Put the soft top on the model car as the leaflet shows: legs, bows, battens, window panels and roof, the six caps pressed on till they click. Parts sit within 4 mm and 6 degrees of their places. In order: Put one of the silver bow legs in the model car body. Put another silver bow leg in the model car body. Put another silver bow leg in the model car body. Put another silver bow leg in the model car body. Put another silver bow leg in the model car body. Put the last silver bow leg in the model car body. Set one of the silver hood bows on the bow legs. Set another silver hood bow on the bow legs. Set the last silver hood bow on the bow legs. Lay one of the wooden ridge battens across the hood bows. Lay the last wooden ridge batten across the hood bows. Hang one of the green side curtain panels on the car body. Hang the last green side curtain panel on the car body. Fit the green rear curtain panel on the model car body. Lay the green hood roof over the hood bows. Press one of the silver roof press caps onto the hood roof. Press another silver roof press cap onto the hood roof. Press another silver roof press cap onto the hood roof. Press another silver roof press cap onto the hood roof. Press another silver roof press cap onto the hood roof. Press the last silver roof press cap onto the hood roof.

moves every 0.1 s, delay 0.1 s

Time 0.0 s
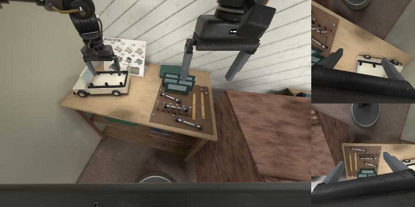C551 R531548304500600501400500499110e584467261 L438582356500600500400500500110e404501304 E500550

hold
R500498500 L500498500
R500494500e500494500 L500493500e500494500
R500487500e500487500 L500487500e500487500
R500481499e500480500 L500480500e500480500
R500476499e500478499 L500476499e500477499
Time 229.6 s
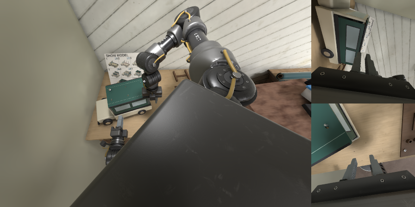C558 R494650340500600501600500507036e532554377 L446646313493507600497400506013e429644185 E448557

R549529484
R548527484
R548527484
R548527484
R548528484499501500500
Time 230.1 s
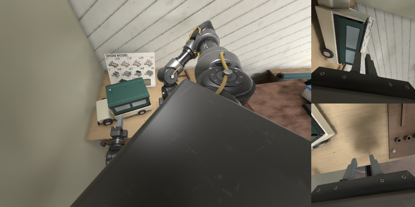C558 R518664332500600501600500507036e552565374 L446646313493507600497400506013e429643185 E448557

R547527484
R547527485
R548527484
R545527486e538501481
R542526487
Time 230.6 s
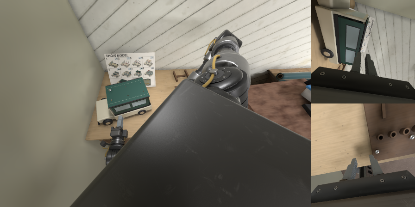C558 R542679324501600500600499506036e575569365 L446646313493507600497400506013e429643185 E448557

R531521491
R519516495
R508509497
hold
hold
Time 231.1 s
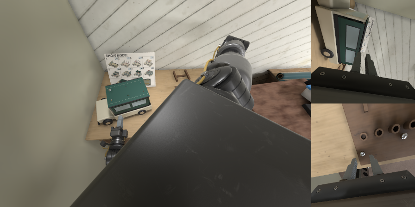C558 R554687320500600500600500507036e582572360 L446645313493507600497400506013e429643185 E448557

hold
hold
R500506501501499500500
R499513502
R499519501
R499520501
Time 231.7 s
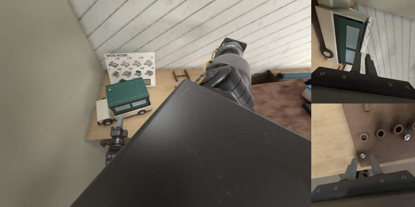C558 R554690321500600500600500507036e581574360 L446645313493507600497400506013e429643185 E448557

R499517501
R500511500e498509498
R500505500e502504497
hold
hold
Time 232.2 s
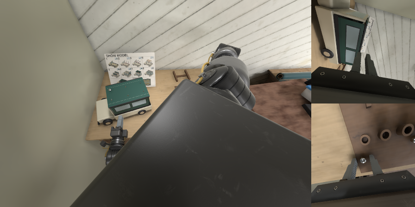C558 R554697321500600500600500507036e579580360 L446646313493507600497400506013e429644185 E448557

R500500500500500500464
hold
hold
hold
hold
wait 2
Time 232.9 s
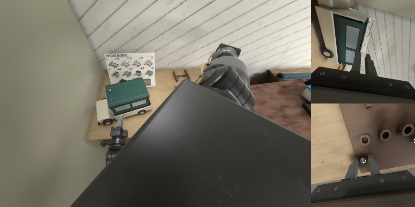C558 R554697321500600500600500507021e579580360 L446646313493507600497400506013e429643185 E448557

hold
hold
hold
R498487499
R495473500
R486465502
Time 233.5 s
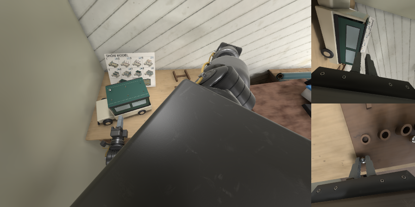C558 R553694321500600500600500507015e579579360 L446646313493507600497400506013e429643185 E448557

R475466504
R461469506
R453473508
R448475510
R447476511e446509523
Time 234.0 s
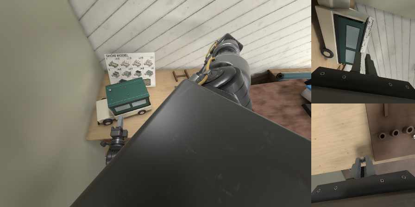C558 R537678324499600500600501507015e577572363 L446646313493507600497400506013e429643185 E448557

R447476511
R447476512
R447476511
R447476510
R447475510e440481510
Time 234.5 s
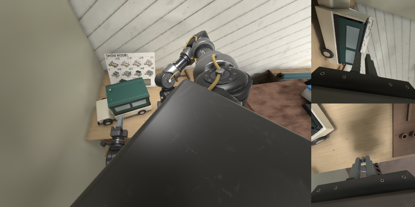C558 R511665329499600500600501507015e550574373 L446645313493507600497400506013e429643185 E448557

R447475510e442473507
R447475510e446467504
R447476509e451468500
R448476509e458471498
R448476509
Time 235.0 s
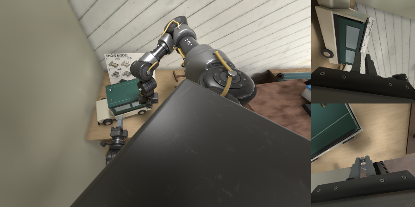C558 R484653334500600501600500507015e522561376 L446646313493507600497400506013e430643185 E448557

R447477510
R446480510e461474490 Le500499500
R444486510e460477488
R442489511e461485486
R443493510e463493485
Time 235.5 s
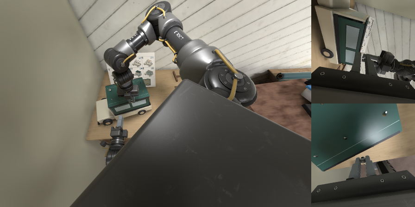C558 R456643339500600500600500507015e502549372 L446645313493507600497400506013e429643185 E448557

R444493511
R445494511
R449496510
R460500507
R473503504501501501500
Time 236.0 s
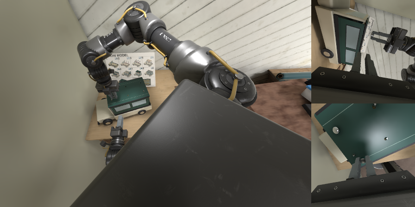C558 R429640344500600500600500507015e483546362 L446645313493507600497400506013e429643185 E448557

R487503502
R496501502
hold
hold
hold
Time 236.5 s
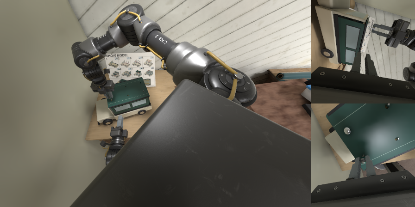C558 R424641345500600501600500507015e478547359 L446645313493507600497400506013e429643185 E448557

hold
R500505499
R501511499499499499500
R501515500
R500514500
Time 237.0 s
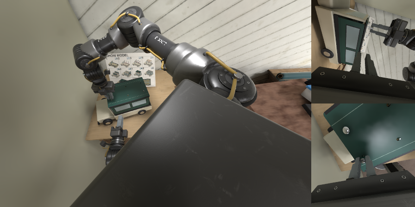C558 R424644345501600500600499507015e477549359 L446645313493507600497400506013e429643185 E448557

R500513500
R500511499
R501508499
hold
R501506501500500500500
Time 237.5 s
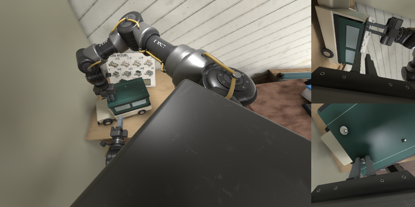C558 R424648346500600500600500508015e476552359 L446645314493506600497400506013e429643185 E448557

hold
R501502501
R501499500
R500496500
R500494500
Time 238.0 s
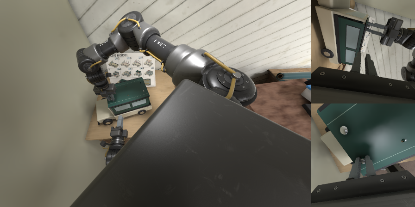C558 R424648345500600500600500508015e477552359 L446645313493507600497400506013e429643185 E448557

hold
hold
hold
hold
R500501500
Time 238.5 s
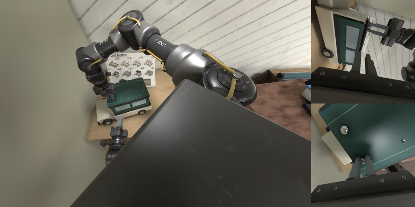C558 R424647345500600500600500508015e477551359 L446645313493507600497400506013e429643185 E448557

R500503500500500499510
R500503500
hold
hold
R501498500
R501487500e502489502
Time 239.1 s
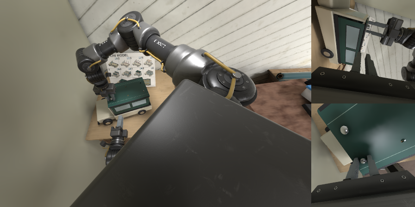C558 R424648345501600500600499508025e477552358 L446645313493507600497400506013e429643185 E448557

R501476499e503479502
R506470497e507478504
R512472495
R522487493
R531503490500500500511
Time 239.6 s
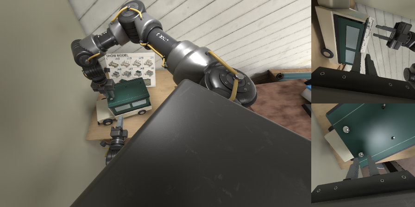C558 R426637345501600500600499508025e480545360 L446646313493507600497400506013e430643185 E448557

R540517488
R546522485
R550518483
R552510482e529507514
R552509482e526505511
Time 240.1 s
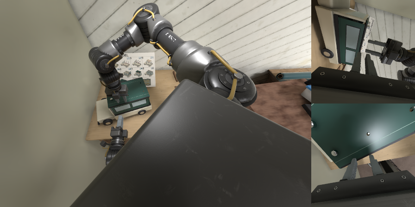C558 R446644338500600500600500508036e492549367 L446646313493507600497400506013e429643185 E448557

R551514482
R549523483
R545530485
R543534486
R542535486
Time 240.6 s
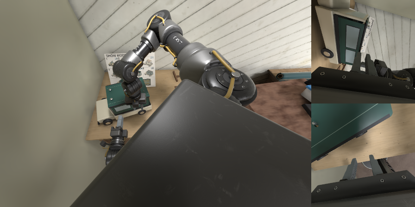C558 R471652329500600500600500508036e504557372 L446645313493507600497400506013e429643185 E448557

R542535486
R543535486e523532500
R543535486
R543535485
R543534485
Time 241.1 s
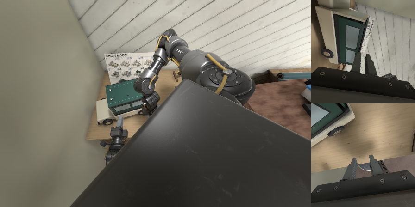C558 R493671322500600500600500508036e516574372 L446645313493507600497400506013e429643185 E448557

R544532485
R547524485
R551515483
R553507482500501501500e560507493
R554502480
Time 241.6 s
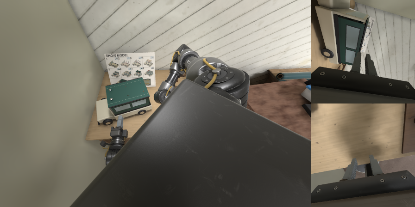C558 R516685314501600500600499508036e537588369 L446645313493507600497400506013e429643185 E448557

R553500480
R553499481
R552499483
R550499485
R547500486
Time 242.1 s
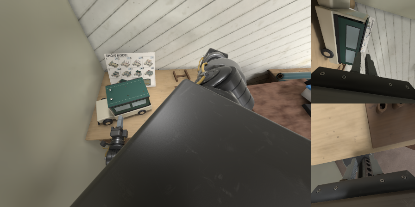C558 R543685304501600500600499507036e573586361 L446645313493507600497400506013e429643185 E448557

R546501486
R538503488
R526505492
R513505496
hold
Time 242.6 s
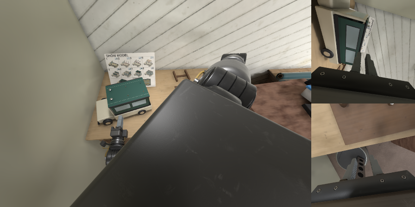C558 R564686298501600500600499507036e588585352 L446645313493507600497400506013e429643185 E448557

hold
hold
R499500499
R501500502
R507499511
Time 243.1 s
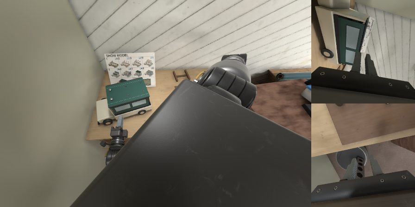C558 R566687298500600500600500507036e588585351 L446645313493507600497400506013e429643185 E448557

R514499522
R521498533
R525497539
R528496542
R527497541
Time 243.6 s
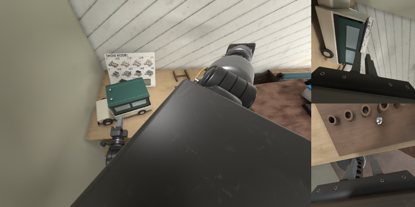C558 R573686310500600500600500507036e590572354 L446645313493507600497400506013e429643185 E448557

R525499539
R522501534
R516503526
R509504515
R503503506
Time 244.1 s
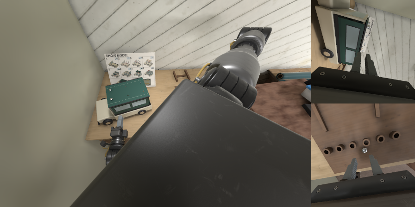C558 R585686328500600500600500507036e593559355 L446645313493507600497400506013e429643185 E448557

hold
hold
R500505500
R500512501500499500500
R500518501
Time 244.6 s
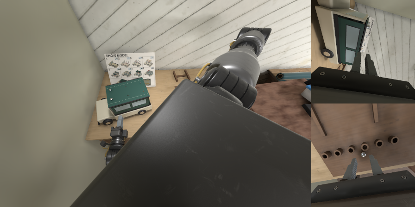C558 R586689330500600500600500507036e592560355 L446645313493507600497400506013e429643185 E448557

R500520501
R500517500
R500511500
R501505500
hold
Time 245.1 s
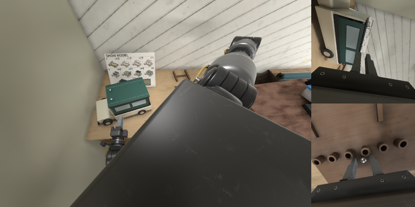C558 R586696330500600500600500507036e591568355 L446645313493507600497400506013e429643185 E448557

hold
R500500500500500500464
hold
hold
hold
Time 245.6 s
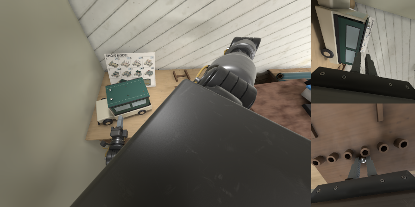C558 R586697330500600500600500507015e590569355 L446645313493507600497400506013e429643185 E448557

hold
hold
R500486499
R499472500
R496459501
R491455502
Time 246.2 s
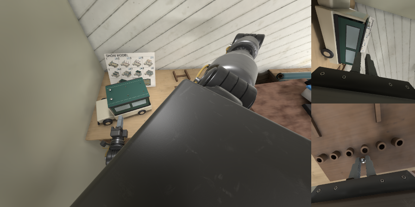C558 R586692330500600500600500507015e592564355 L446645313493507600497400506013e429643185 E448557

R479460506e510458494
R466470510
R454478514
R450481515
R447482516
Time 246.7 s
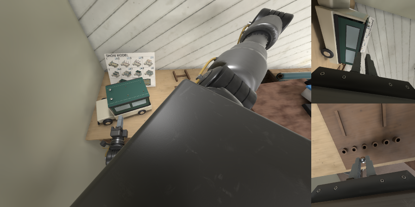C558 R574674334500600500600500508015e595546353 L446645313493507600497400506013e429643185 E448557

R447482516
R447482516
R448482516
R447482516
R448482517
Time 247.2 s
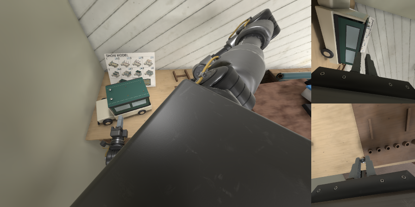C558 R547664342499600500600501508015e591551357 L446645313493507600497400506013e429643185 E448557

R447482516
R448482516
R448482516e457523520
R448482515e452515520
R447482515500500499500e448507520
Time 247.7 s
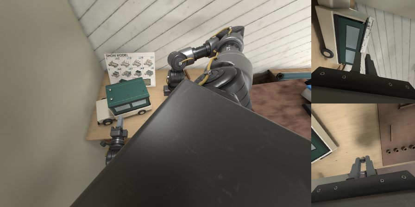C558 R520654350499600500600501507015e575565366 L446645313493507600497400506013e429643185 E448557

R447483516e448497519
R447483517e446491516
R447483516e448487513
R447486515e447483510
R445489516e446477508
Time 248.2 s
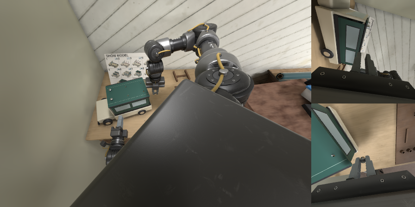C558 R494646358500600500600500507015e549564374 L446646313493507600497400506013e430643185 E448557

R445491517e447476504
R445493518e447474500 Le500498500
R444494517e445473497
R445496517e445473493
R446495517e447478489
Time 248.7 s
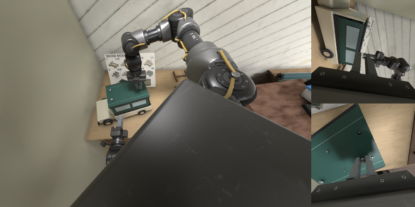C558 R466642367501600499600499507015e521552376 L446646313493507600497400506013e429643185 E448557

R449496516501501501500e450488486
R461500512
R474503508
R489504504
R497502501
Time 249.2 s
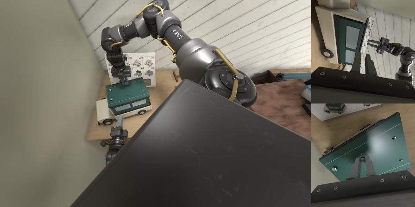C558 R444641374500600500600500506015e500547370 L446645313493507600497400506013e430643185 E448557

hold
hold
hold
R500505500500499500500
R500511500
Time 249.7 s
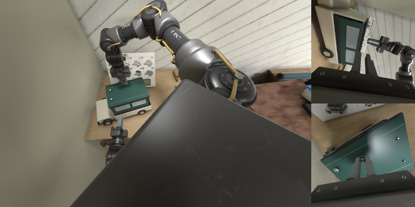C558 R443641374500600500600500506015e498547370 L446645313493507600497400506013e429643185 E448557

R501515500
R501514500
R500513500
R499511499
R500508499
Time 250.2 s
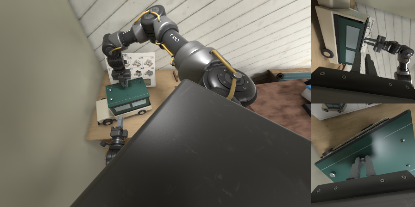C558 R443647375500600500600500507015e497551370 L446645313493507600497400506013e429643185 E448557

hold
hold
hold
R501502500
R501499500
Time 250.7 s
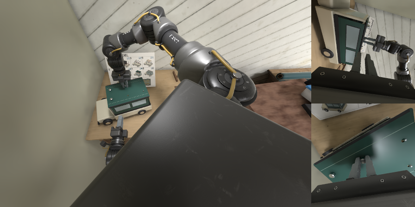C558 R442648375500600500600500507015e497552370 L446645313493507600497400506013e429643185 E448557

R500496500
R500494500
hold
R500496499
hold
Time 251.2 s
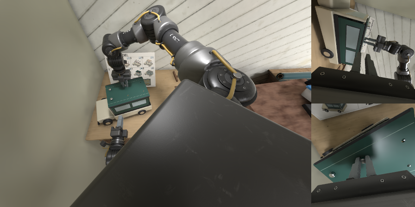C558 R443647374500600500600500507015e498551370 L446645313493507600497400506013e429643185 E448557

hold
hold
R500501500
R500503500499500500510
hold
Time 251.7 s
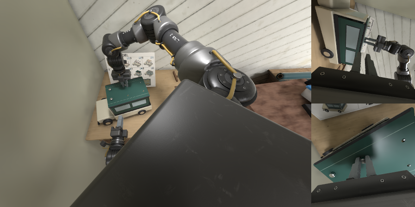C558 R443647374500600500600500507015e498551370 L446645313493507600497400506013e429643185 E448557

hold
hold
R501498499
R501487500
R502475500
